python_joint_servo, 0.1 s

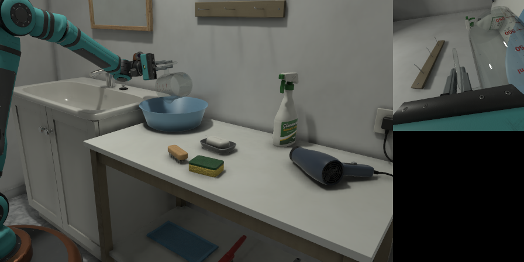R joints 34 16 104 -105 83 23, 578 -601 998, -33 -93 16, -20 -10 -97, 9. Camera -881 -578 1199, 94 -9 -33, -9 -100 0
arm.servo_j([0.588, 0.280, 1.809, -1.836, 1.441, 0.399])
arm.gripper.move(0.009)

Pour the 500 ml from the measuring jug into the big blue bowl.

arm.servo_j([0.588, 0.280, 1.809, -1.838, 1.442, 0.399])
arm.gripper.move(0.000)
